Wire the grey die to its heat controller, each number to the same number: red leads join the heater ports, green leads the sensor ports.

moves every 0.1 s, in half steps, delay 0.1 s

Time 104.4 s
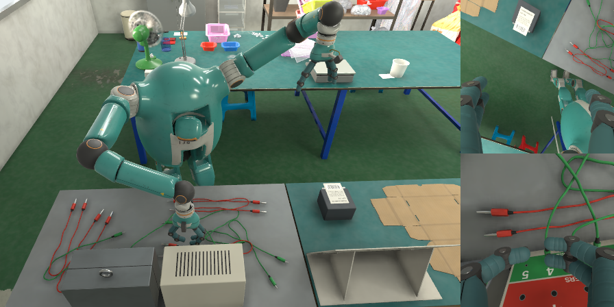C541 R462745410499600491599500486016t500483629i512516631m488516631e395662431 L577636499500600501410500456126t500575645i512426647m488426647e569613564

R442508582500596500500e460490506
R440510584500598502500
R440508584500600502500
R442510582500594502500
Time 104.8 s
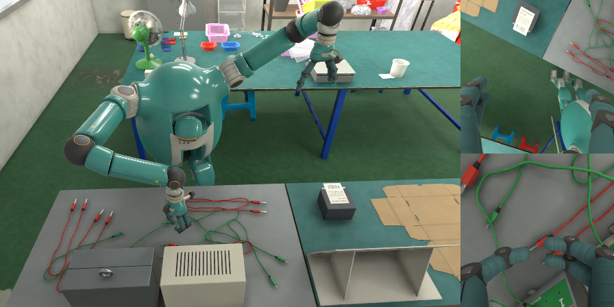C541 R450746428492599493566500425015t500483629i512516631m488516631e386659432 L577636499500600501410500456126t500575645i512426647m488426647e569612565

R449508571500584502500
R465504550500560502500
R480502526500534502500
R493502509500514500500
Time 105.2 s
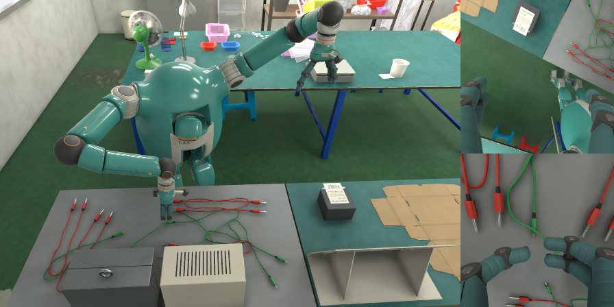C541 R439748444488599498512500401015t500483629i512516631m488516631e378661434 L577636499500600501410500456126t500575645i512426647m488426647e569612564

R498502502502504500500
hold
hold
R504504500t500498500i500502500m500502500e510496497
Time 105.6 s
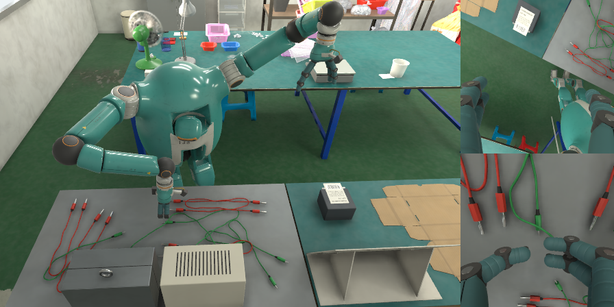C541 R438748445488599499506500400015t500483629i512516631m488516631e377661434 L577636499500600501410500456126t500575645i512426647m488426647e569612564

R510510499
R520522500m500501500
R530536499
R536548501
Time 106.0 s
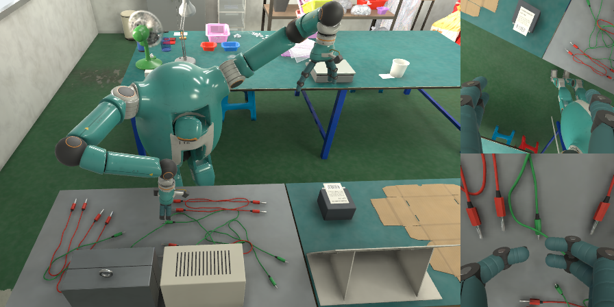C541 R440750445488599500506500400018t500482629i512517631m488517631e380662433 L577636499500600501410500456126t500575645i512426647m488426647e569613564

R538550500
R532546499
R520540500
R510532499
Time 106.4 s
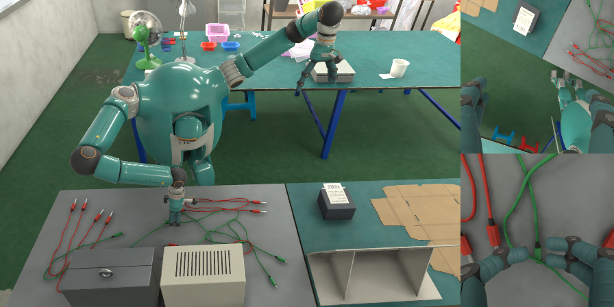C541 R447760445488599500506501400019t500481629i512518631m488517631e389670431 L577636499500600501410500456126t500575645i512426647m488426647e569613564

R502526500
R498516500
R492506501
R480502500
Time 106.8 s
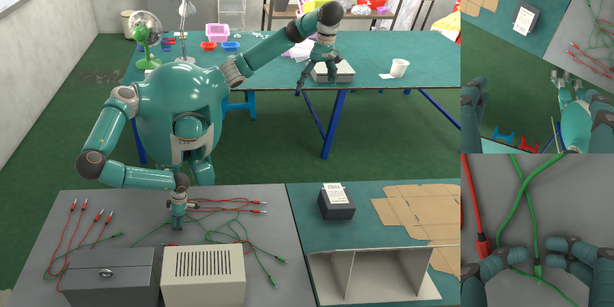C541 R449766445488599500506500400019t500481629i512517630m488517631e391674431 L577636499500600501410500456126t500575645i512426647m488426647e569613564

R472502499
R474502499i500500501
R482504498
hold
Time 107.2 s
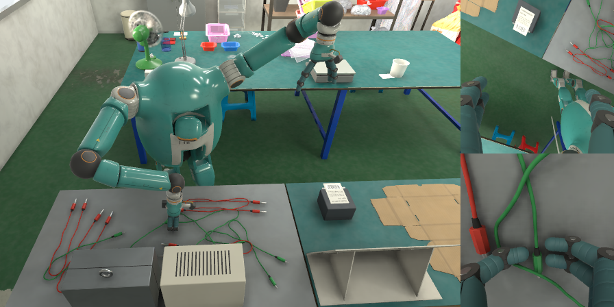C541 R444767445488599500506500400018t500481629i512517630m488517631e387673432 L577636499500600501410500456126t500575645i512426647m488426647e569613564

hold
R498502500i500502502
hold
Ri500503502
Ri500503503
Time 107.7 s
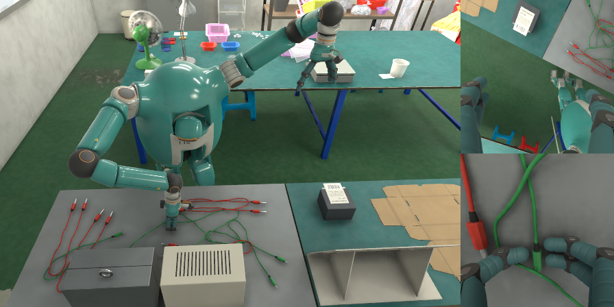C541 R443767445488599500506500400018t500481629i512516629m488517631e386673432 L577636499500600501410500456126t500575645i512426647m488426647e569613564

Rt500504500i500498502m500496500
Rt500505500i500496501m500495500
Rt500505500m500495500
Rt500504500i500496501m500495500
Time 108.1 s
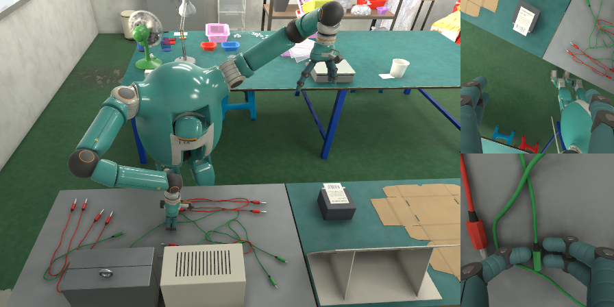C541 R443767445488599499506500400013t500484629i512515630m488515631e386673432 L577636499500600501410500456126t500575645i512426647m488426647e569613564

Rt500503500i500496501m500495500
Rt500498500i500496501m500500499
Ri500496501m500501500
Rt500504497i500498499m500495497
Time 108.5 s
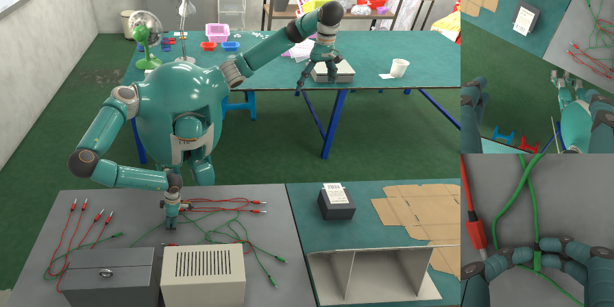C541 R443767445488599499506500400008t500486630i512510630m488512631e385673432 L577636499500600501410500456126t500575645i512426647m488426647e569613564

Rt500516491i500491495m500487493
Rt500523483i500485490m500480488
Rt500523481i500482487m500479486
R508502501t500523482i500481488
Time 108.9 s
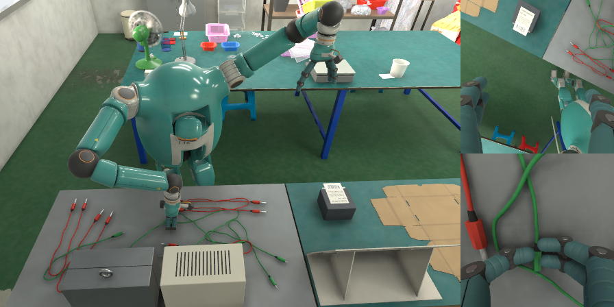C541 R443767445488599500506500400003t500489628i512508629m488510630e385673432 L577636499500600501410500456126t500575645i512426647m488426647e569613564

R518500500m500478486e520496498
R532496501
R542488502t500523481i500481488
R532470503
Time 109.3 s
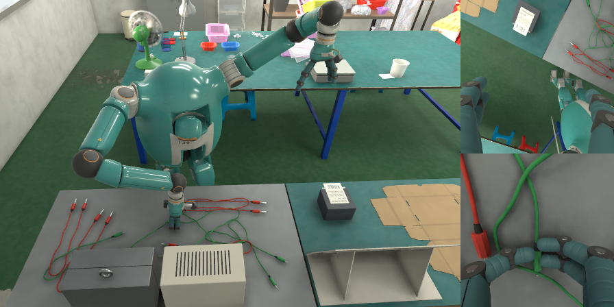C541 R446766445488599500506500400002t500489629i512508629m488510630e389673432 L577636499500600501410500456126t500575645i512426647m488426647e569612565

R516454502
R504458502
R502472500
R500486500
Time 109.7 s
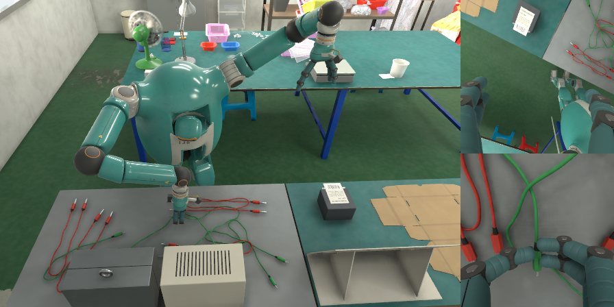C541 R451758445488599499506500400002t500489629i512508629m488510630e392669431 L577636499500600501410500456126t500575645i512426647m488426647e569612565

hold
hold
hold
R500484500
R500466500
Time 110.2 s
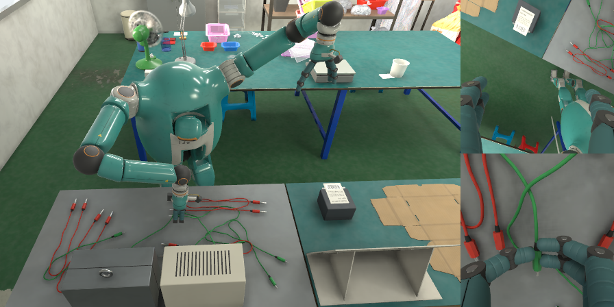C541 R451757445488599500506500400002t500489629i512508629m488510630e391668431 L577636499500600501410500456126t500575645i512426647m488426647e569612565

R494456497500496500500
R483458490500488500500
R457474474500470500500e452468507
R432490458500452500500e429472515
